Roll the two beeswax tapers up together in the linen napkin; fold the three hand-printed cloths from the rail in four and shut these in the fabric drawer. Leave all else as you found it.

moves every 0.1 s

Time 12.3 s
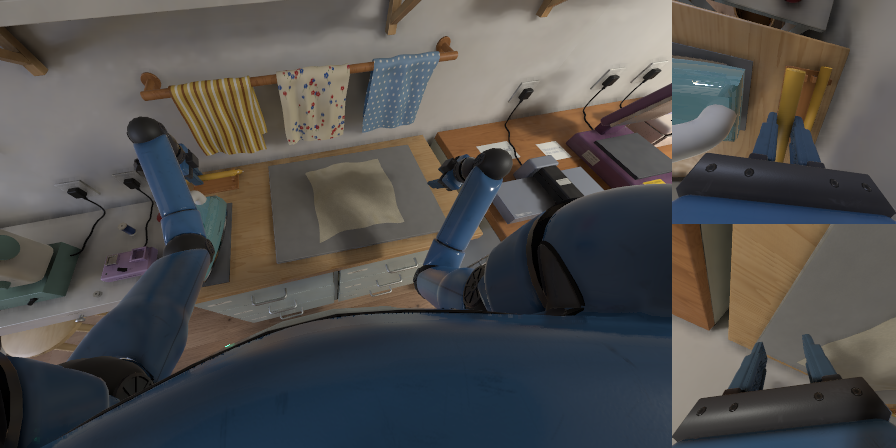C562 R582652374488584553438535430050e561649285 L379654374495598520477480595021e414625293

L546494499502500501500
L547498502
L546500504502501500500
L545500504
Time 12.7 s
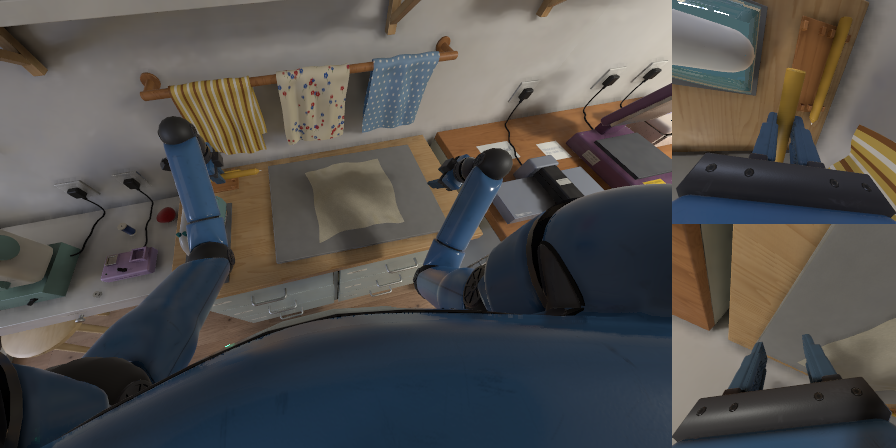C562 R582652374488584553438535430050e560649284 L401652374494597523478476595021e424631291

L544501504502500500500
L544501505502500500500
L544502504502500500500
L544502503
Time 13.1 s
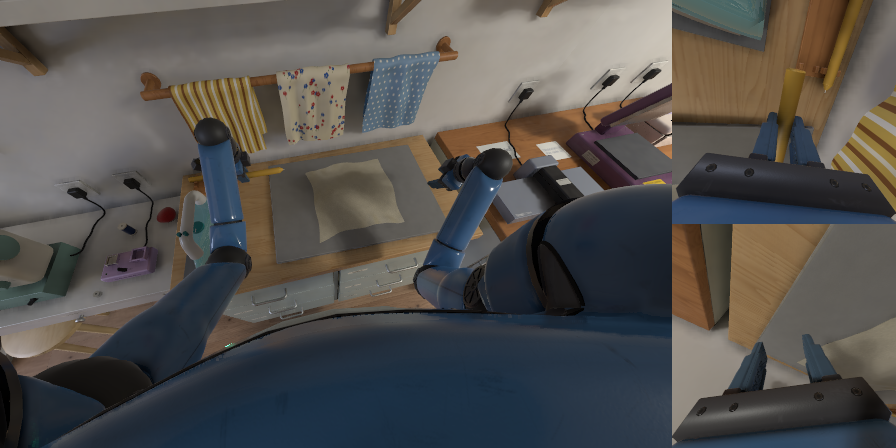C562 R582652374488584553438535430050e561649284 L421653376494596526478473594021e434633290

L544502501
L543502499
L543503497
L544503495499500499500
